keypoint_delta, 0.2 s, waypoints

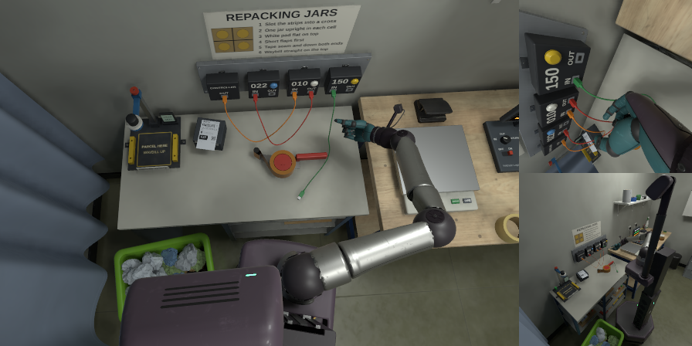R 288 1109 573, -96 0 27, 13 87 48, 19, tips 15 23 124, 15 71 125, 6 43 74, -10 40 66, -21 39 60. Base. Camera 1353, 0 95 32, 100 0 0

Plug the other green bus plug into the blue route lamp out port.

R494504497495520441489504451t500500500i500500500m500500500r500500499l500500500 B500500500
